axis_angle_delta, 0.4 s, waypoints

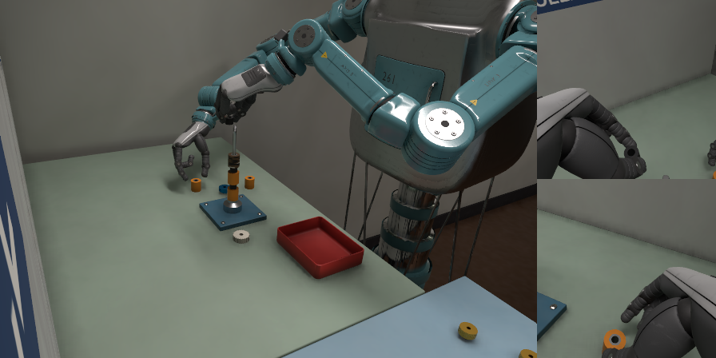R 525 -277 44, 0 50 -87, 100 1 0, 22, tips 15 21 124, 15 73 125, 7 44 74. L 517 -97 248, 1 -50 -87, -100 -1 0, 3, tips 16 -34 124, 16 -60 125, 6 -45 63. Base. Camera 892 663 514, -48 -76 -43, -86 51 6

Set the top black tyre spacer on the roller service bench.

right position: 0.0 0.0 0.0; gripper: 2.2; thumb: 0.0 0.0 0.0; index: 0.0 0.0 0.0; middle: 0.0 0.0 0.0
left position: 6.7 6.8 -13.1; rotation: 0.00 0.05 1.00 7.8; gripper: 0.0; thumb: 0.1 -1.1 -0.4; index: 0.1 0.9 -0.3; middle: 0.0 0.0 0.0
base: 0.0 0.0 0.0
